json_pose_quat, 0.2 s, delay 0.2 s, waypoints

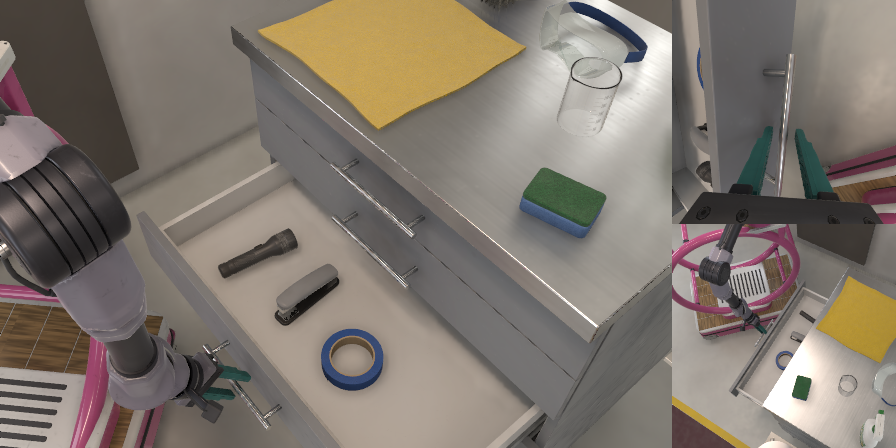R 81 -503 486, 38 -38 -85, -60 60 -53, 32. Camera -442 -748 1582, 63 8 -77, 11 -99 -1
{"arm": {"position": [0.081, -0.503, 0.486], "rotation": [0.105, -0.368, 0.888, -0.256], "gripper": 0.032}}

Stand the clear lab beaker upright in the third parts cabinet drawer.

{"arm": {"position": [0.080, -0.504, 0.486]}}
